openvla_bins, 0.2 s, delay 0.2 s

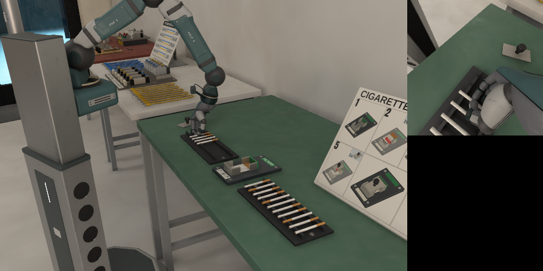R -20 6 1486, 0 98 -22, -42 20 88, 0, tips 18 38 107, 19 55 108, 7 43 75. Base. Camera 590, -6 -92 -38

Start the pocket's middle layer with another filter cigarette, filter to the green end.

127 127 127 128 128 128 1 128 130 127 128 126 127 128 128 126 128 128 128
